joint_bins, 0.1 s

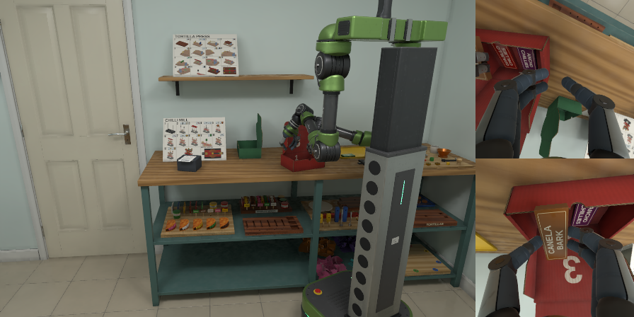R joints -45 -1 106 -54 -111 -45, 467 -38 996, 57 -5 -82, 8 100 -1, 35, tips 0 -27 145, 12 26 146, -12 26 147. L joints -18 -8 126 -37 -102 -83, 462 156 1041, 36 -17 -92, 13 98 -13, 20, tips 0 19 146, 12 -18 146, -12 -17 146. Torso joints 762. Base. Camera -1032 1237 1542, 85 -43 -30, -45 -89 -1

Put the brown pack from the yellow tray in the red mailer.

128 128 128 128 128 128 41 128 127 128 128 128 128 128 128 128 128 128 128 128 128 128 40 128 128 128 128 128 128 128 128 128 128 128 128 128
